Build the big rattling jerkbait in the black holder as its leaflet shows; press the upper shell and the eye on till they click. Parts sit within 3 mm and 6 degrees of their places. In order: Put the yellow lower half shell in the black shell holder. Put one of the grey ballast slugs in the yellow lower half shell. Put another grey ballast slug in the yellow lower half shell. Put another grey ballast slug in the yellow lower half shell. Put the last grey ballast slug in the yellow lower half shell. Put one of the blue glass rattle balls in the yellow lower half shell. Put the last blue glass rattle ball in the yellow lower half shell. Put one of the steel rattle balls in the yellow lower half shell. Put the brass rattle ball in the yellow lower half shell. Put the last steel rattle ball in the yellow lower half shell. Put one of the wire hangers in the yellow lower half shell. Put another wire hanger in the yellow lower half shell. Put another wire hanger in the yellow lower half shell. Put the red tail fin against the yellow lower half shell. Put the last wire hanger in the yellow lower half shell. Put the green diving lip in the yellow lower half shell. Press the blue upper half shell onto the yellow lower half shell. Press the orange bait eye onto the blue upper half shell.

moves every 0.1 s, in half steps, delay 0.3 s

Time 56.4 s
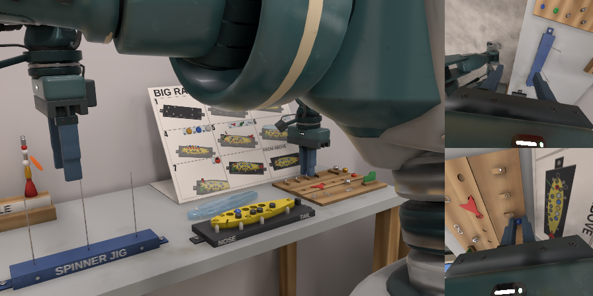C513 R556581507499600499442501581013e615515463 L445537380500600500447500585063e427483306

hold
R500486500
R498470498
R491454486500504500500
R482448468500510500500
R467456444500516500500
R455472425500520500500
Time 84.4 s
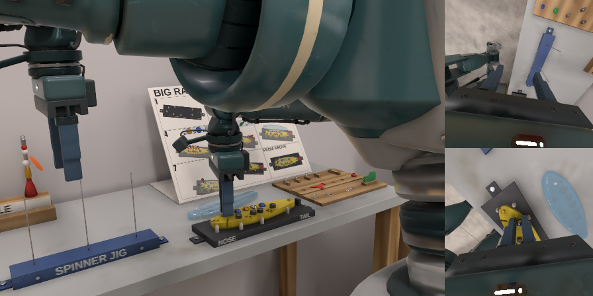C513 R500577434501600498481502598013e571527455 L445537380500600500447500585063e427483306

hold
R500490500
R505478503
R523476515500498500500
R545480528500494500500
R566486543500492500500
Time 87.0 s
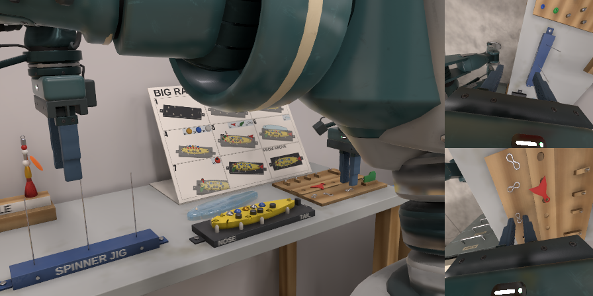C513 R575578478499600499452500588017e643508452 L444537380500600500447500585063e427483306

R502508500
R504518499500500498500
R504522499
R502518500
R500510500
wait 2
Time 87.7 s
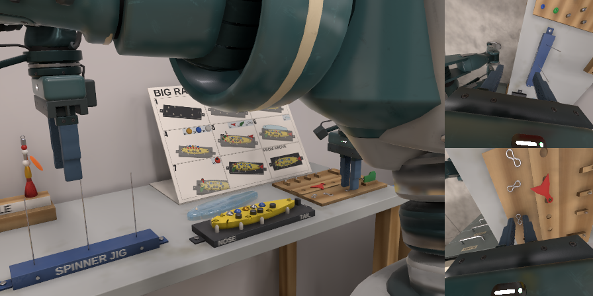C513 R575581478500600499452501588017e643509452 L445537380500600500447500585063e427483306

R500500500500500500491
hold
hold
hold
hold
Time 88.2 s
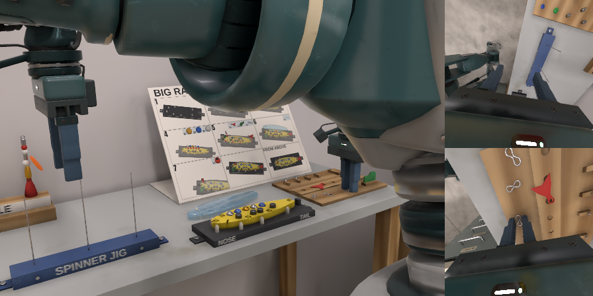C513 R575582478500600499452501588011e643509452 L445537380500600500447500585063e427483306

R500500500500500500497
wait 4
R498488500
R495472497
R480454488
R460446475
R439458460500498500500
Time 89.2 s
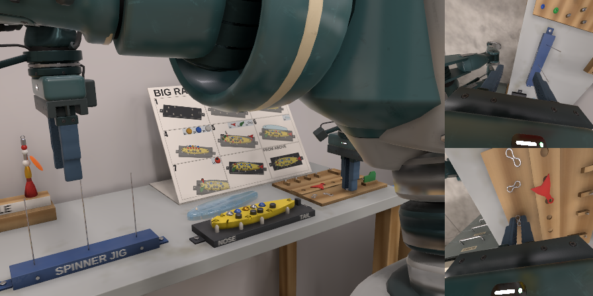C513 R575581478500600499452500588010e643509452 L445537380500600500447500585063e427483306

R425476451
R414488445
R410496442
R411500440
R409502438498498500500
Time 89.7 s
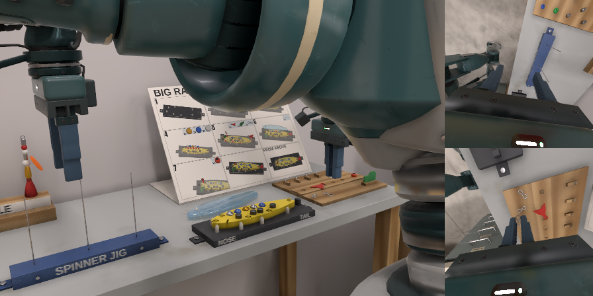C513 R561571469500600499451501587010e636510456 L445537380500600500447500585063e427483306

R409500440
R411500440500498502500
R413500440
R411500440
R409500440
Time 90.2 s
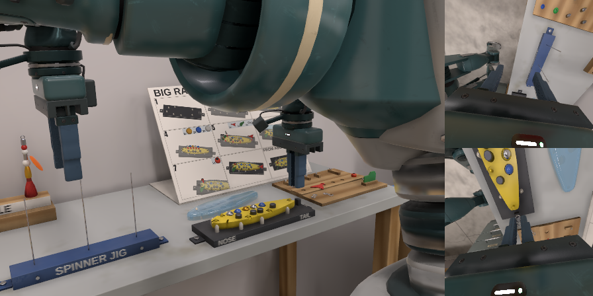C513 R536571453501600499450502587010e612519462 L445537380500600500447500585063e427483306

R411500440500498500500
R413500440
R414502443
R420506446
R430510454500498502500
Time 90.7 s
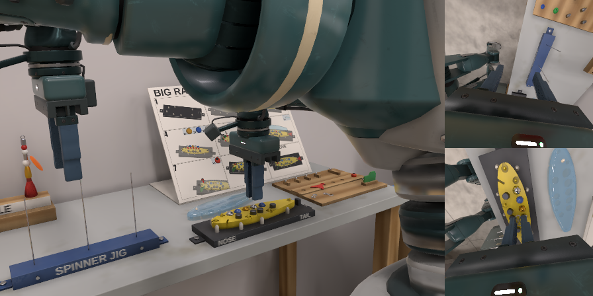C513 R512571437501600499449502586010e585524460 L445537380500600500447500585063e427483306

R452514467
R471516482
R488510491
R497504497
hold
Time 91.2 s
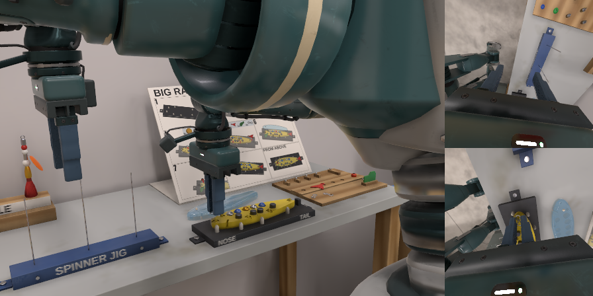C513 R494574426501600498448502586010e564525453 L444537380500600500447500585063e427483306

hold
R500506500500498500500
R500512500
R500514500
R500512500500498500503
R500508500
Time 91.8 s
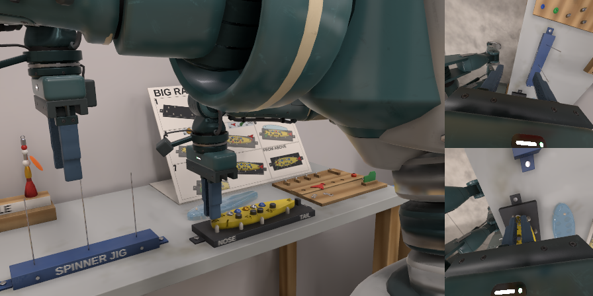C513 R493575426500600498448502585010e563526451 L445537380500600500447500585063e427483306

hold
hold
R502490502
R509480506
R530476521
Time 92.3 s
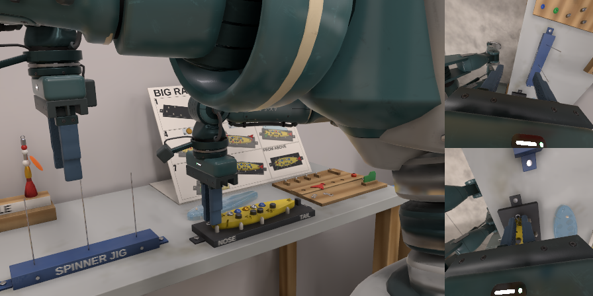C513 R493577426500600498447501585013e563527451 L445537380500600500447500585063e427483306

R555482538500500500520
R574488555500498500500
R587494564
R592498567500498500500
R592500565500498498500
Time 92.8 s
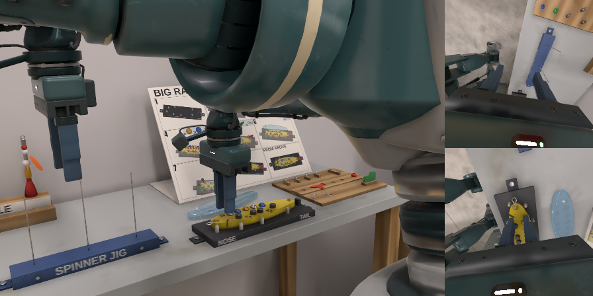C513 R502573431500600499447501585023e570525455 L445537380500600500447500585063e427483306

R592500565500498498500
R592502567500498500500
R594502567500498500500
R592500565500496498500
R591502564
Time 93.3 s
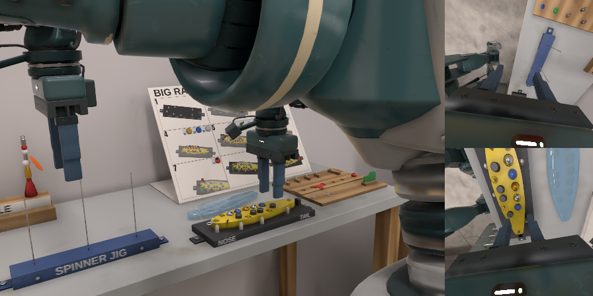C513 R527572448500600499445501584033e597522463 L444537380500600500447500585063e427483306

R589506564500498500500
R584514559
R573522550500498498500
R546526532
R523526517
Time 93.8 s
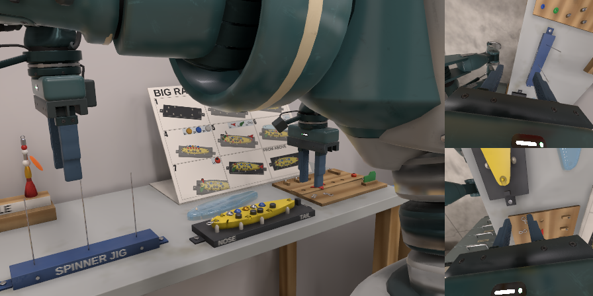C513 R551573465499600499443500582033e623515461 L445537380500600500447500585063e427483306

R509518506
R503506503
hold
hold
R500508500
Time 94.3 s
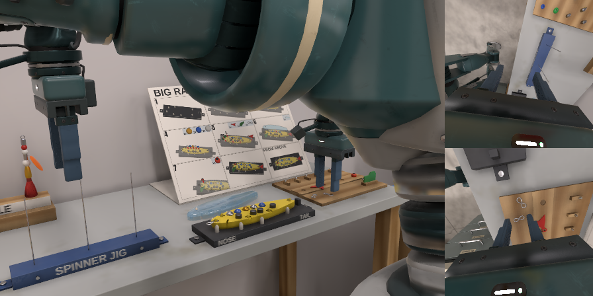C513 R560579471500600499443501582033e632513457 L445537380500600500447500585063e427483306

R502518498
R502522498
R500518500
hold
R500502500
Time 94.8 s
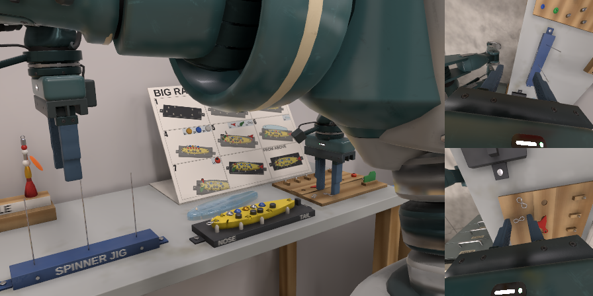C513 R561581471500600499443501582033e632513457 L445537380500600500447500585063e427483306

R500502500500500500488
hold
hold
hold
hold
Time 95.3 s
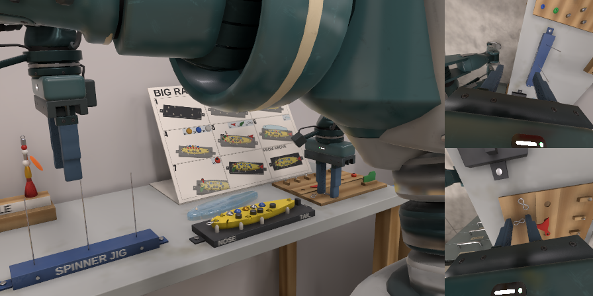C513 R560582471500600499443501582024e632514457 L445537380500600500447500585063e427483306

hold
hold
hold
hold
hold
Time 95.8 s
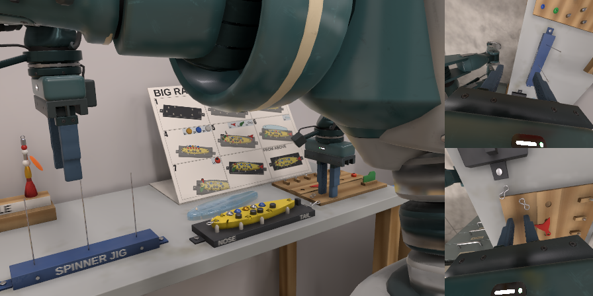C513 R560582471500600499443501582021e632514457 L445537380500600500447500585063e427483306

R500502500500500500487
hold
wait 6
R498488500
R497478495500504500512
R490472488500516500500
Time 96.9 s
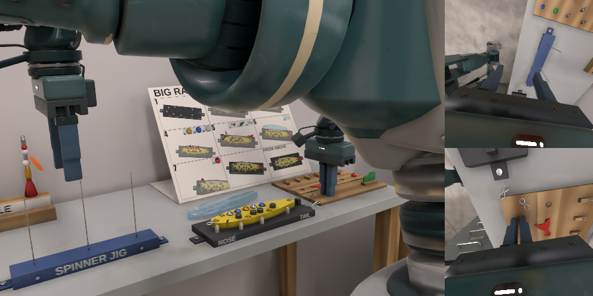C513 R560582471500600499443501582007e632514457 L445537380500600500447500585063e427483306

R483478476500528500500
R478486471500534500500
R478494469500534500500
R478500469500534500500
R478504471500534502500
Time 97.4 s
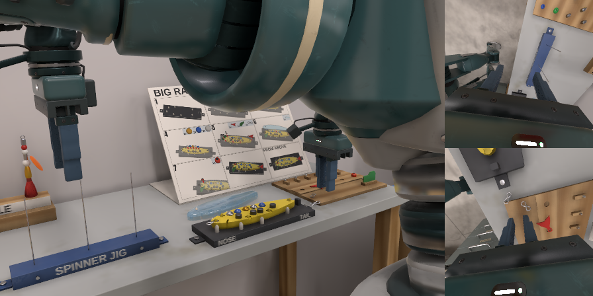C513 R558577467500600499455501589019e631514458 L445537380500600500447500585063e427483306

R483508476500526502500
R489510483500518500500
R495508493
hold
hold
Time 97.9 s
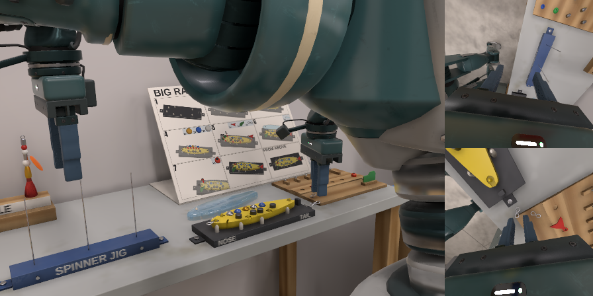C513 R553578460499600499481500598019e627517458 L445537380500600500447500585063e427483306

R500500500
R500502500
R500508500
R502516498500498500500
R502518498
R500516500
R500510500
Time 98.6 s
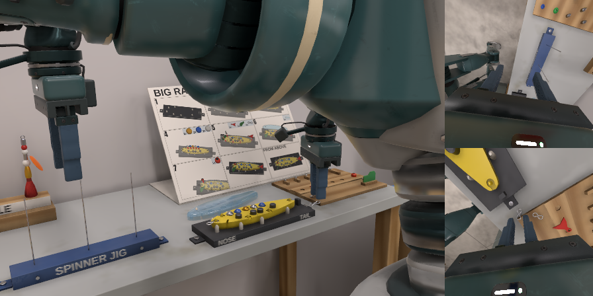C513 R552579460500600499483501599019e626518458 L445537380500600500447500585063e427483306

R500504500
hold
R500502500498500500490
hold
R500502500500500500500
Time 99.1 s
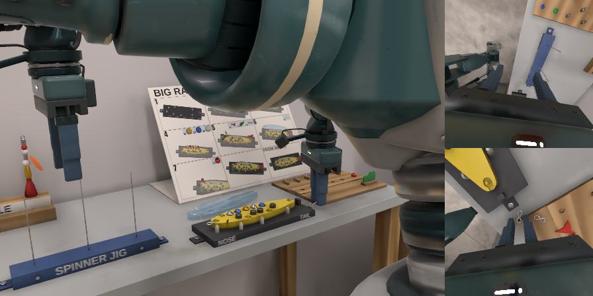C513 R552583460500600500483500598019e626519458 L445537380500600500447500585063e427483306

hold
R500502500500500500497
hold
hold
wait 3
R500488500
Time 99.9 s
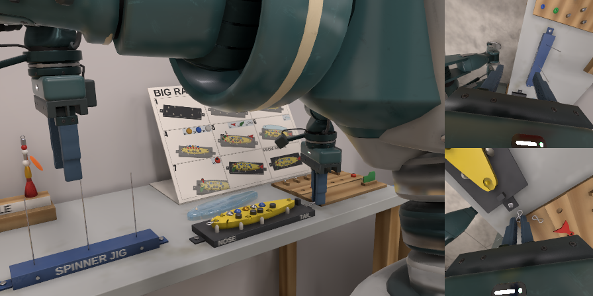C513 R552583460500600499483501598009e626519458 L445537380500600500447500585063e427483306

R498470498500502500500
R488448489500510500500
R474438478500520500500
R452448457500534500500
R433466439500548500500
R420484424500560500500
R417498421498564500500
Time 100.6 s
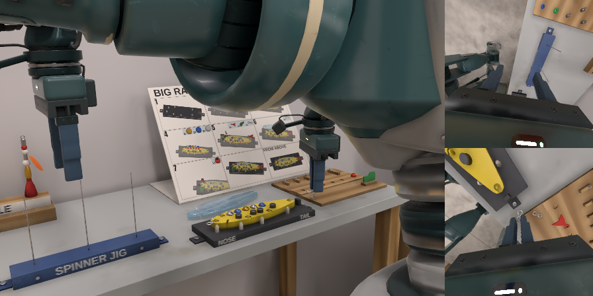C513 R550573457500600499490501599009e624518459 L445537380500600500447500585063e427483306

R425508429498556500500
R441512442498546500500
R461514463500530500500
R478516477500518500500
R492512490
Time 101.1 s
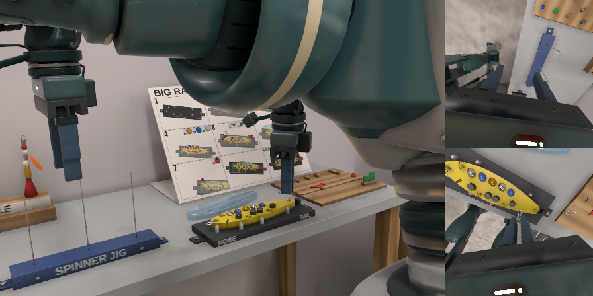C513 R530569439500600499539501592009e600527460 L444537380500600500447500585063e427483306

hold
hold
hold
R500504500500496500500
R502508500500492500500
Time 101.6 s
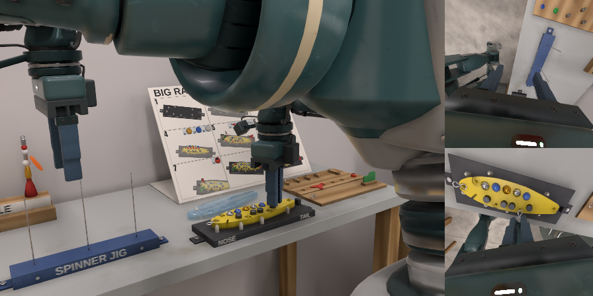C513 R524572434501600499553501585009e593531458 L445537380500600500447500585063e427483306

R502514500502490500500
R502516498502490500500
R502514498
R502512500500498500504
hold
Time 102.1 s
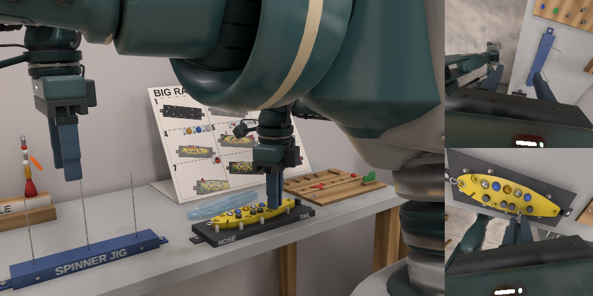C513 R524575434500600499548500588009e594531458 L445537380500600500447500585063e427483306

hold
hold
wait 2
R502490502
R506480509500502500520
R522478533500508500500
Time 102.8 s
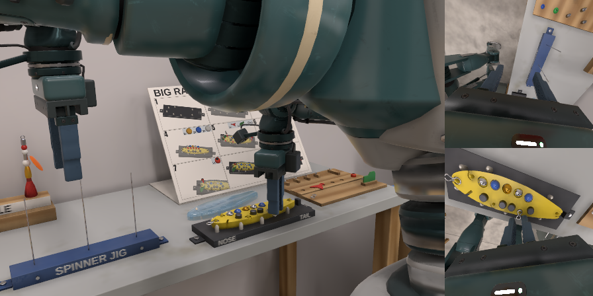C513 R525576434501600499546500589013e595532457 L445537380500600500447500585063e427483306

R540482560500512500500
R555490579500516500500
R563496589500518500500
R566502594500518500500
R566506592500518500500
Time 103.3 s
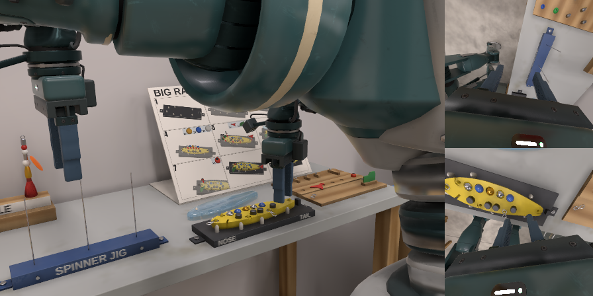C513 R531572443500600500552500586033e601529459 L445537380500600500447500585063e427483306

R562516585500518500500
R552524572500516500500
R535530548500510498500
R517530524500504498500
R507520508
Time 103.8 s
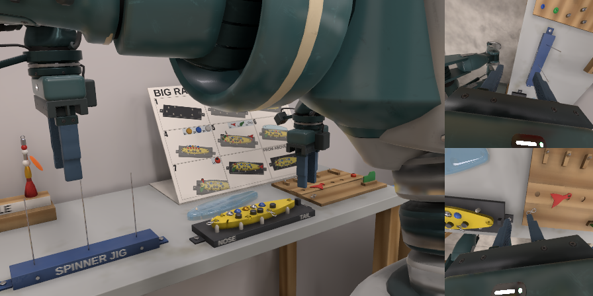C513 R548574466500600499566501575033e621522459 L445537380500600500447500585063e427483306

hold
hold
hold
R499508496
R500514492502498502500
R499518494
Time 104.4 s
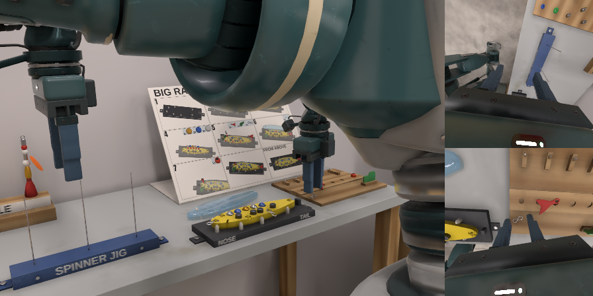C513 R552579470500600499568501573033e625521457 L445537380500600500447500585063e427483306

R500516498500498500500
R500512500
hold
hold
R500500500500500500488
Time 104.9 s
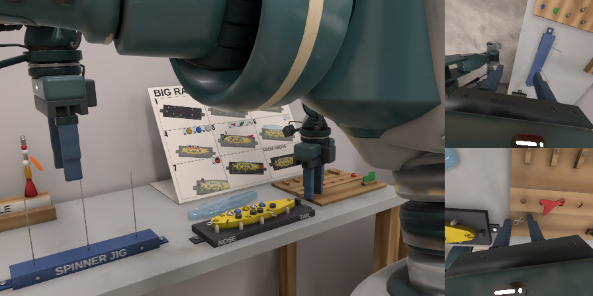C513 R552582469500600499567501574033e625523457 L445537380500600500447500585063e427483306

hold
hold
hold
hold
hold
hold
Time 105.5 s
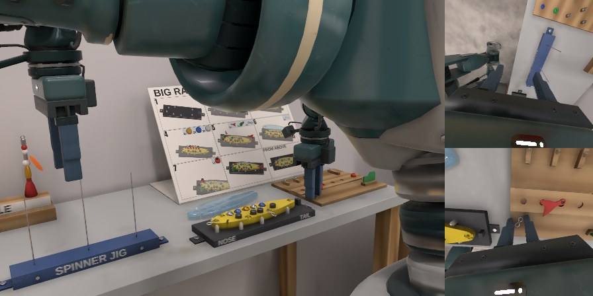C513 R552582469500600499567501574021e625523457 L445537380500600500447500585063e427483306

hold
hold
hold
R500500500500500500487
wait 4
R498500500500500500497
hold
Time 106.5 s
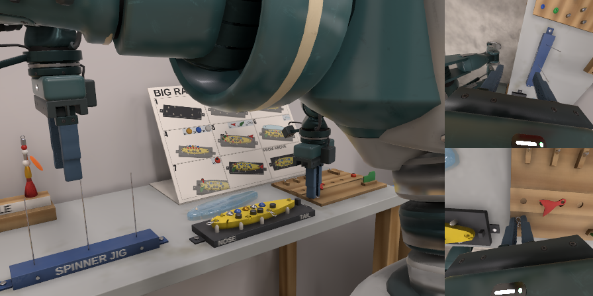C513 R552582469500600499567501574010e625523457 L445537380500600500447500585063e427483306

hold
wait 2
R500486500
R497470497
R478454487
R459448473500498500500
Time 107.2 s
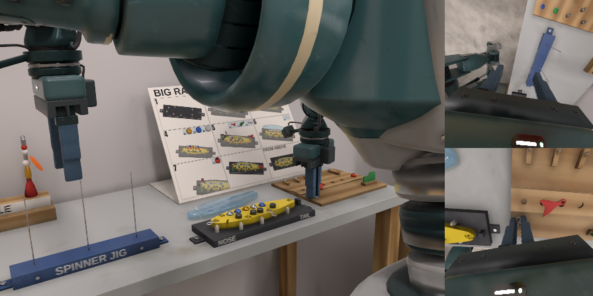C513 R551582469500600499567501574010e625523457 L445537380500600500447500585063e427483306

R435458458500496500500
R420474446500496500500e419510515
R411490440500496500500
R409498440500496500500
R409500438500496500500
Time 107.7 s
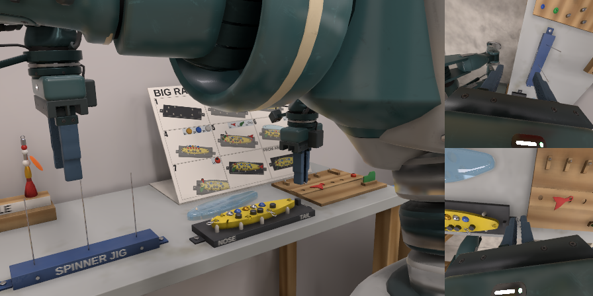C513 R541571463500600499566501576010e617522460 L445537380500600500447500585063e427483306

R409500438500496500500
R407500437500496500500
R409502440500496500500
R416506443500496500500
R427510450500496502500
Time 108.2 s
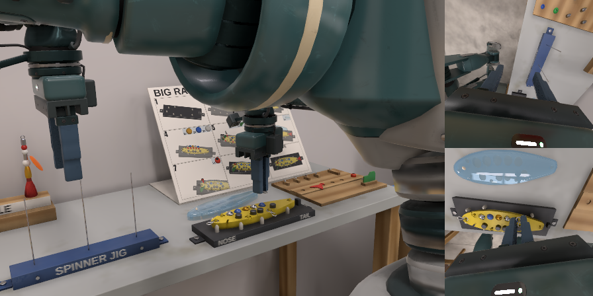C513 R516571447501600499563500578010e591527460 L445537380500600500447500585063e427483306

R448514464500496502504
R470516479
R487510493
hold
hold
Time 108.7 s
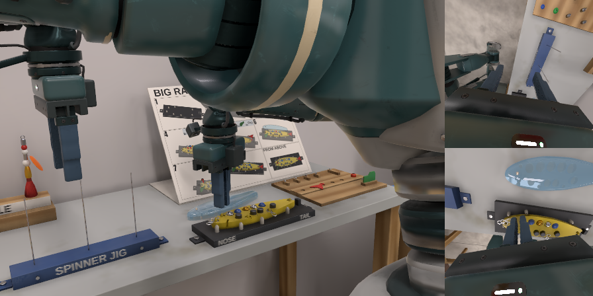C513 R497573434501600499560500580007e569528453 L444537380500600500447500585063e427483306

R500496500500492500500
R500492498500480500512
R499492496500462500500
R501494496500444500500
R499496494500422500500
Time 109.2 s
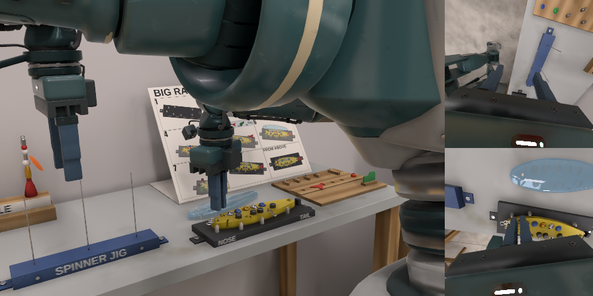C513 R496574434501600499557501582007e568528453 L445537380500600500447500585063e427483306

R500498492500406500500
R500498492500400500500
R502500492500402500500
R502502492500414500500e499490504
R499504494500430500500
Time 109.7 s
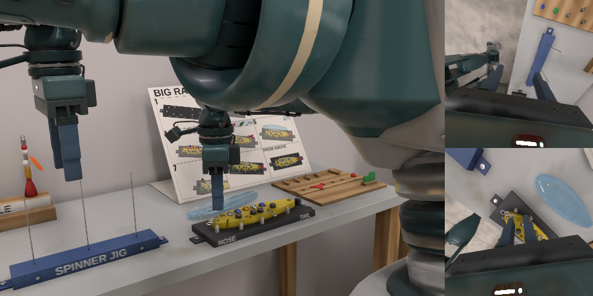C513 R496572432501600499494501600019e567523455 L445537380500600500447500585063e427483306

R499504496498452500500
R500504498500472500500
R500502498500486500500
hold
R500500500
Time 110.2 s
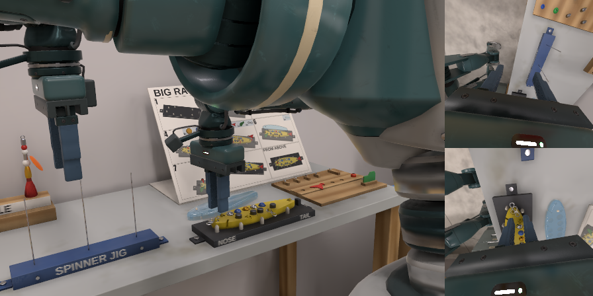C513 R496573431501600499436501576019e566520456 L444537380500600500447500585063e427483306

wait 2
R500504500500496500500
R500508500500492500500
R500512500500490500500
R500514500500490500500
R500514500
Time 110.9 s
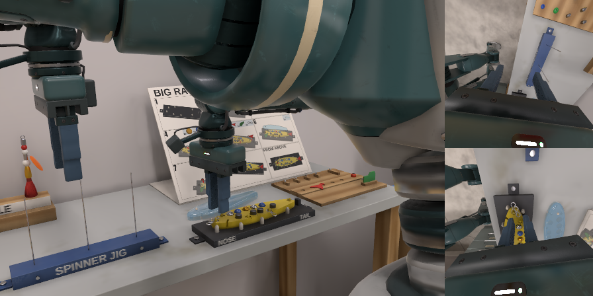C513 R496574430501600499432501573019e566520456 L445537380500600500447500585063e427483306

R500512500
R500508500
hold
R500500500500498500490
hold
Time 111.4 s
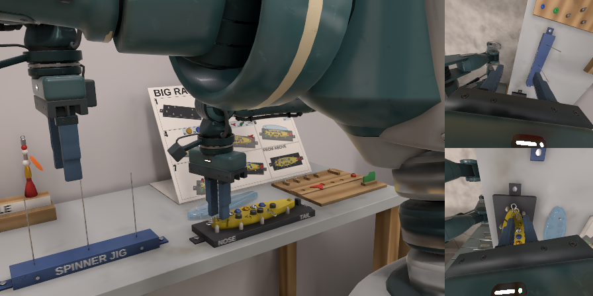C513 R496577430501600499427501569019e566521456 L445537380500600500447500585063e427483306

hold
R500502500500502500497
hold
R500500500500500500500
hold
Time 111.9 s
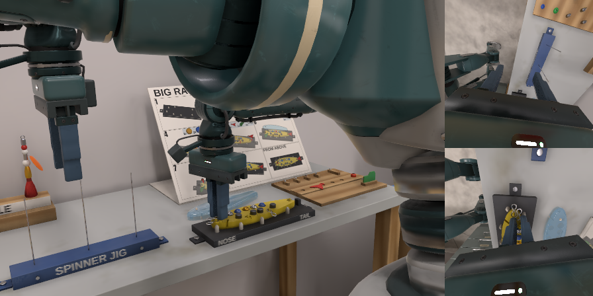C513 R496577430501600499427501568010e566521456 L445537380500600500447500585063e427483306

hold
hold
hold
hold
hold
